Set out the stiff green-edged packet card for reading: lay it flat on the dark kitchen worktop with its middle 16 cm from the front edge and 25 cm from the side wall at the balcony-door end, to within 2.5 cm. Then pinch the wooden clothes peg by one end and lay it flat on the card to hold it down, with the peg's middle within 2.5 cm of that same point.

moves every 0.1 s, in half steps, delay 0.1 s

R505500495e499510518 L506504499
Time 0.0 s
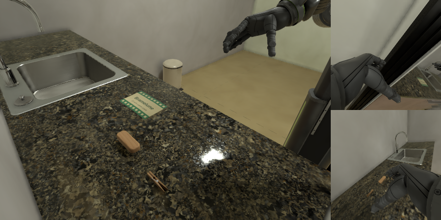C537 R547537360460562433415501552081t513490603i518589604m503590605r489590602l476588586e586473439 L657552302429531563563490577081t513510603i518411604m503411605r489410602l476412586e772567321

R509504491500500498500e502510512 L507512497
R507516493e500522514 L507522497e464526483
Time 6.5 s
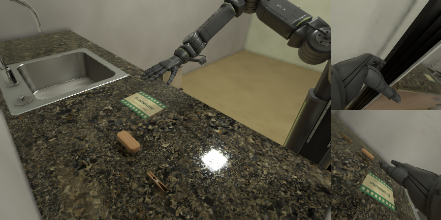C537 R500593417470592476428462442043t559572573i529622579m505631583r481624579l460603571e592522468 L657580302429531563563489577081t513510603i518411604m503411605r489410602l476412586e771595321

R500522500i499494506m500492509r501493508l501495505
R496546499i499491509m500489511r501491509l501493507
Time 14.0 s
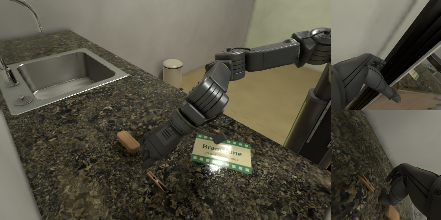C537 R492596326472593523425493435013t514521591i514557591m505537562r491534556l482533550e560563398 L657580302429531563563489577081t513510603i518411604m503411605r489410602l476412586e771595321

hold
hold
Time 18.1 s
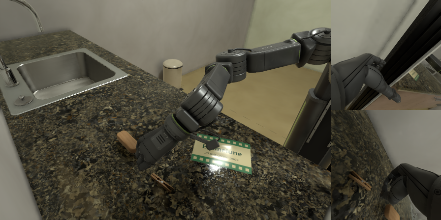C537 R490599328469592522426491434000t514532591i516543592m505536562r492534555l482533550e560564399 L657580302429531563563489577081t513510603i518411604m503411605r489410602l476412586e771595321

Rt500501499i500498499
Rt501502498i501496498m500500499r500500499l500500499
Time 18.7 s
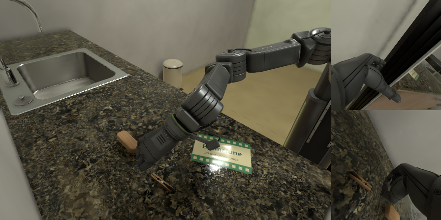C537 R491600328469592522426491433000t515532590i516544591m505536561r492534554l482533549e560564399 L657579302429531563563489577081t513510603i518411604m503411605r489410602l476412586e771595321

R512518500501490496500
R512518498501490496500
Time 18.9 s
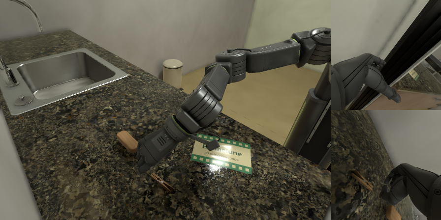C537 R491601328469593521428492431008t514525590i515554592m505536562r492534555l482533549e560564400 L657579302429531563563489577081t513510603i518411604m503411605r489410602l476412586e771595321

R512518498501490496500
R514518498501490496500
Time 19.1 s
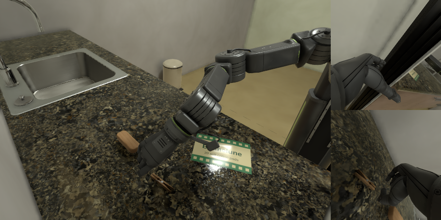C537 R492603327470593520431493428013t514521590i514558592m505536562r492534555l482533550e560565400 L657579302429531563563489577081t513510603i518411604m503411605r489410602l476412586e771595321

R514518500501490496500
R514520500500492498500
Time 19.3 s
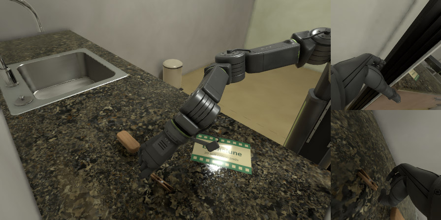C537 R492604327470593520432494427013t514521590i514558592m505536562r492534555l482533550e560565401 L657579302429531563563489577081t513510603i518411604m503411605r489410602l476412586e771595321

R512522500500494498500
R512526498
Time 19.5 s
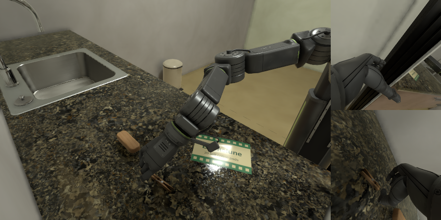C537 R493606327470594519434494425013t514521590i514558592m505536562r492534555l482533550e560566401 L657579302429531563563489577081t513510603i518411604m503411605r489410602l476412586e771595321

R512528500
R510528499
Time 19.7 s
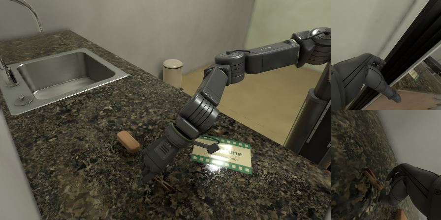C537 R493608327470594519434494425013t514521590i514558592m505536562r492534555l482533550e560567401 L657579302429531563563489577081t513510603i518411604m503411605r489410602l476412586e771595321

R510524499
R508516501
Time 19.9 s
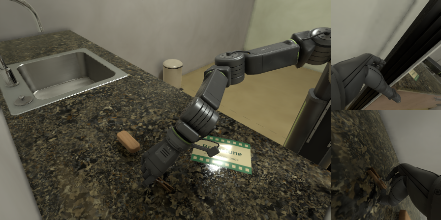C537 R494611327470594519435494425013t514521590i514558592m505536562r492534555l482533550e560567401 L657579302429531563563489577081t513510603i518411604m503411605r489410602l476412586e771595321

hold
hold
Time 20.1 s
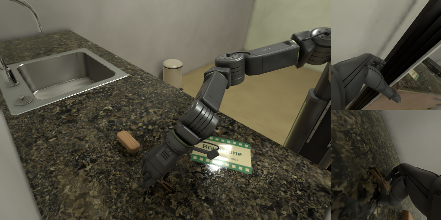C537 R494612326470594519435494425013t513521590i514558592m505536562r492534555l482533550e560567401 L657579302429531563563489577081t513510603i518411604m503411605r489410602l476412586e771595321

Rt501502501i500497500
Rt501504501i500495500
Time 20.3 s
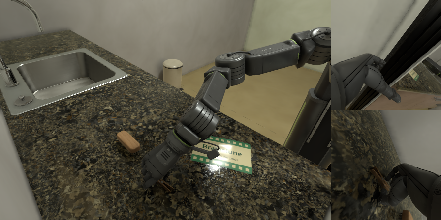C537 R494612327470594519434494425013t513522590i514558592m505536562r492534555l482533550e560567401 L657579302429531563563489577081t513510603i518411604m503411605r489410602l476412586e771595321

hold
Ri500495500
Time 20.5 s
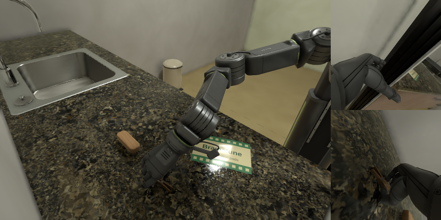C537 R494612327470594519435494425009t513524590i515554592m505536562r492534555l482533550e560567401 L657579302429531563563489577081t513510603i518411604m503411605r489410602l476412586e771595321

Rt501502500i500495500
Rt501502500i501495500
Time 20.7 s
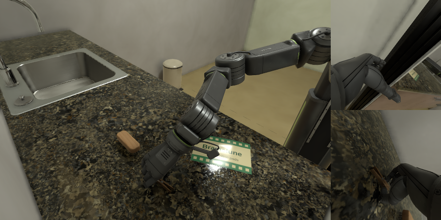C537 R494612327470594519435494425006t514525590i515551591m506536562r492534555l482533550e560567401 L657579302429531563563489577081t513510603i518411604m503411605r489410602l476412586e771595321

Rt501502500i501495500
Rt501503500i501495500
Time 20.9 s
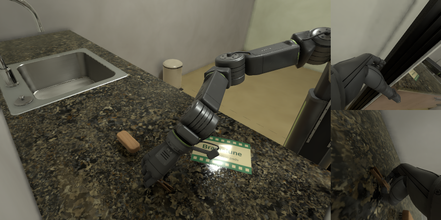C537 R494612327470594519434494425004t514526590i515549591m506536562r492534555l482533550e560567401 L657579302429531563563489577081t513510603i518411604m503411605r489410602l476412586e771595321

hold
Rt501500499i500499499
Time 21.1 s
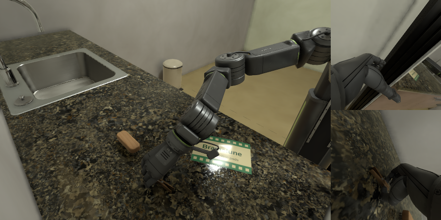C537 R494612326470594519434494425003t514527590i516548592m506536562r492534555l482533550e560567401 L657579302429531563563489577081t513510603i518411604m503411605r489410602l476412586e771595321

Rt501502498i500497498m500500498r500500498l501500498
Rm500500497
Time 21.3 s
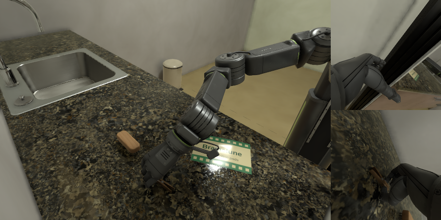C537 R494612326470594519434494425003t514527589i515548591m506536561r492534554l482533549e560568401 L657579302429531563563489577081t513510603i518411604m503411605r489410602l476412586e771595321

R508502501t501504499r500500498
R508496501m500500497r500500498l501500498
